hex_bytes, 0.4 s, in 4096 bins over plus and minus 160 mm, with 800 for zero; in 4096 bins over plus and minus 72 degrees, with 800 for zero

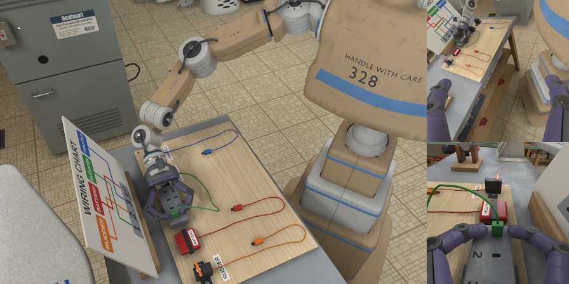R -112 745 452, 37 33 -87, -92 0 -39, 23, tips 0 -21 129, 0 19 130. L 472 488 430, -71 58 39, 62 26 74, 126, tips 0 75 146, 0 -74 147. Base. Camera 779, -2 72 69, 100 2 0

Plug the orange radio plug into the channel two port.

8167F8794800800800CDF8007FF80D800800800800800800800800800000800800800800800800800800800
